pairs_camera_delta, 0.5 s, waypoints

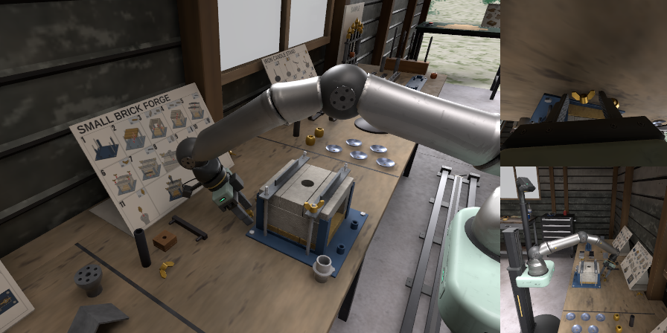R -8 122 838, 57 68 45, -6 -51 86, 57. Base. Camera 556, 0 -86 -52

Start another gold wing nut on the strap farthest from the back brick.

position x=+2 y=+1 z=+1 rotation rx=+0.0 ry=+0.0 rz=+0.1 grip=-9 | base forward=+0 left=+0 turn_left=+0.0
